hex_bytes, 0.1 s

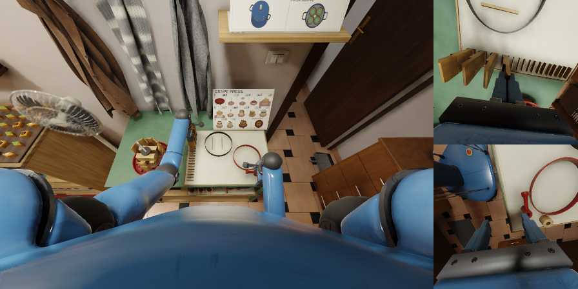R 219 760 225, 0 100 0, 3 0 100, 67. L -172 798 487, 0 100 0, 1 0 -100, 8. Base. Head 0 61. Camera 936, 0 87 49, 100 0 0

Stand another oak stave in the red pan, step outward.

8008008008008008004A77A085378781080E91DFFF800800800800800
